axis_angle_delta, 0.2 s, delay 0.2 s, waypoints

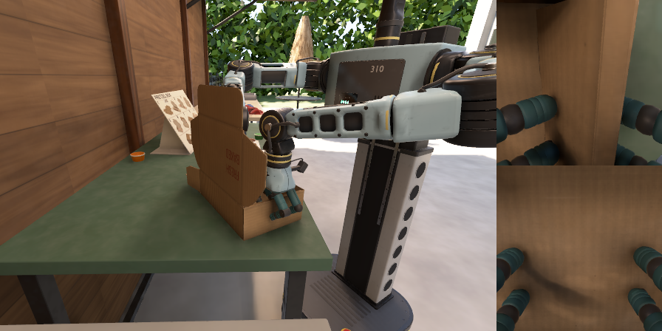R 467 -115 796, 0 0 -100, -1 100 0, 81, tips 18 -49 131, 19 48 131, -19 48 131, -19 -49 131. L 454 50 810, 1 -2 -100, -2 100 -2, 28, tips 19 23 109, 19 -21 108, -19 -21 108, -19 22 109. Base. Camera 760 442 1122, -48 -80 -35, -86 51 1

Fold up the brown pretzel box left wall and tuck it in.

right position: 0.0 -0.1 -0.8; rotation: -0.24 0.97 -0.03 0.4; gripper: 8.2; thumb: 0.0 0.0 0.0; index: 0.0 0.1 0.0; middle: 0.0 0.1 0.0; ring: 0.0 0.0 0.0
left position: 0.4 0.7 -1.0; rotation: -0.98 0.18 0.04 0.7; gripper: 1.2; thumb: 0.0 -0.9 -0.6; index: 0.0 1.3 -0.8; middle: 0.0 1.3 -0.8; ring: 0.0 -1.3 -0.9
base: 0.0 0.0 0.0
